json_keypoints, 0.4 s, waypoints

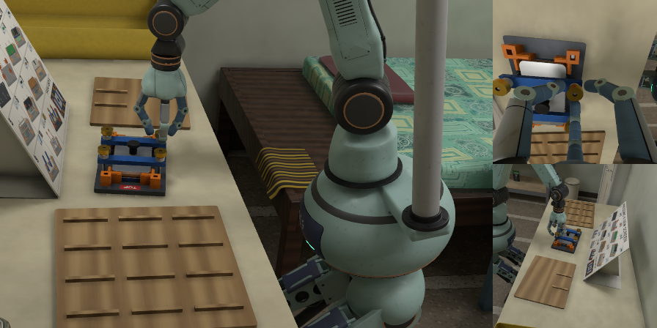R 352 -107 69, 0 0 -100, -83 55 0, 33, tips 0 -25 147, 21 12 146, -21 13 146. Base. Camera 607 1414 837, -25 -85 -47, -97 23 11
{"arm": {"points": [351.3, -106.5, 188.9, 373.7, -121.4, 69.0, 329.6, -92.0, 68.8], "thumb": [0.0, -24.5, 146.6], "index": [21.1, 12.2, 146.4], "middle": [-21.1, 12.8, 146.5]}, "base": [0.0, 0.0, 0.000]}

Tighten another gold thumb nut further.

{"arm": {"points": [351.2, -106.6, 188.8, 366.9, -118.4, 68.9, 336.1, -95.3, 68.8], "thumb": [0.0, -15.9, 146.6], "index": [14.7, 8.9, 146.4], "middle": [-14.6, 7.9, 146.6]}}
